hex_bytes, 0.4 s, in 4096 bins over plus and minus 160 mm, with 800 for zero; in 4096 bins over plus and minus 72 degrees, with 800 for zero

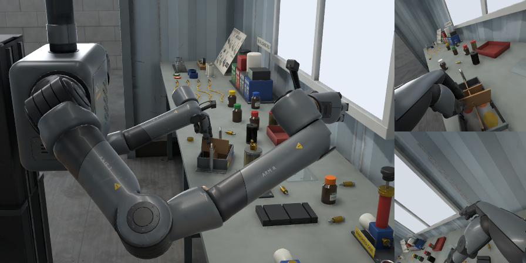R 261 289 1050, -13 22 97, 99 7 12, 96, tips 17 -13 122, 29 106 123, 6 107 125, -18 107 121. L 40 592 1626, 27 96 0, -12 4 -99, 0, tips 16 -37 123, 24 -51 125, 6 -53 124, -14 -42 56. Base. Camera 692, 0 33 94, 100 0 0

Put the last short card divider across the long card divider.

80080080080080080000080080080080080080080080080080080080081580D84D7F582A7FBFF8800800800800800800800800800800800800800800800
